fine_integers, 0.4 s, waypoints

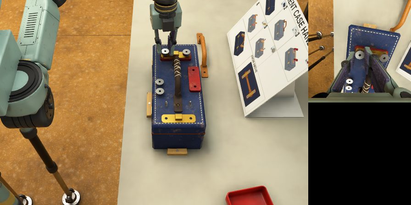R 608 220 973, 0 0 -100, 100 7 0, 22. Base. Camera 521 -524 1639, 4 62 -78, 100 -8 -1
60808,21990,97273,21397,22960,11,2245,0,0,0

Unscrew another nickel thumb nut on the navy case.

60909,22041,97239,10533,29573,23,1761,7,-34,-1
